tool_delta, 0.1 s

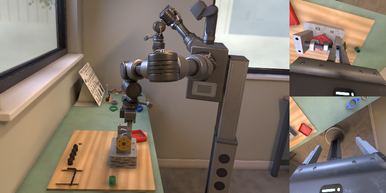R 91 260 1609, 0 100 0, 22 0 98, 110. L -39 497 1020, 0 100 0, 4 0 -100, 12. Base. Camera 1533, 2 30 95, 100 -6 0

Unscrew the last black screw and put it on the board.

R500500500 L500500499500500565515 B500500500
